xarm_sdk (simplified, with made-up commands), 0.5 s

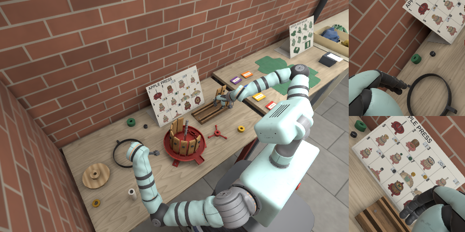R 483 -264 205, 2 0 -100, 100 2 2, 25, tips 13 21 104, 18 58 105, 3 58 106. L 524 318 242, 0 0 -100, -96 30 0, 81, tips 13 10 103, 18 -89 104, 3 -90 105. Base. Camera 79 527 1092, 46 -46 -76, -68 -73 3
right.set_servo_cartesian([483.2, -263.9, 204.8, 179.1, 0.0, 91.2])
right.set_gripper_position(260)
right.move_thumb(12.6, 20.7, 104.4)
right.move_index(17.7, 57.8, 105.2)
right.move_middle(3.4, 58.1, 105.5)
left.set_servo_cartesian([523.7, 318.1, 242.2, -179.9, -0.3, -107.2])
left.set_gripper_position(850)
left.move_thumb(12.7, 10.3, 103.3)
left.move_index(17.8, -89.0, 104.3)
left.move_middle(3.5, -89.5, 105.2)
base.move(0.0, 0.0, 0.0)

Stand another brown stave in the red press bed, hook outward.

right.set_servo_cartesian([518.3, -392.4, 195.6, 179.7, 0.0, 85.5])
right.set_gripper_position(259)
right.move_thumb(12.7, 20.1, 104.4)
right.move_index(17.7, 57.7, 105.2)
right.move_middle(3.4, 58.2, 105.5)
left.set_servo_cartesian([523.9, 317.9, 242.5, -180.0, -0.3, -107.2])
base.move(0.0, -0.1, 0.0)
